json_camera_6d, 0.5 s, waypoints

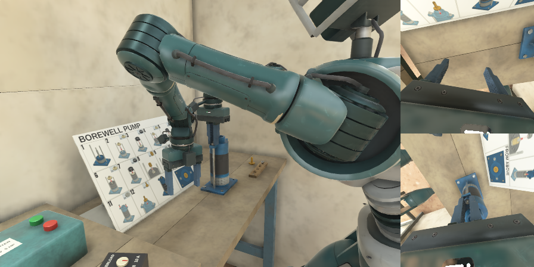R 47 27 869, 3 97 24, -79 -12 59, 12. L -48 156 727, 2 97 23, 81 -15 57, 82. Base. Camera 410, -3 -98 -22
{"right": {"position": [0.047, 0.027, 0.869], "rotation": [-0.606, 0.206, -0.768, -0.795, -0.121, 0.595], "gripper": 0.012}, "left": {"position": [-0.048, 0.156, 0.727], "rotation": [-0.585, -0.172, 0.793, 0.811, -0.153, 0.565], "gripper": 0.082}, "base": [0.000, 0.000, 0.000]}

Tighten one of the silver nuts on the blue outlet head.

{"right": {"position": [0.047, 0.026, 0.870], "rotation": [-0.606, 0.212, -0.767, -0.795, -0.128, 0.593], "gripper": 0.027}, "left": {"position": [-0.048, 0.156, 0.727], "rotation": [-0.585, -0.172, 0.793, 0.811, -0.153, 0.565], "gripper": 0.082}, "base": [0.000, 0.000, 0.000]}
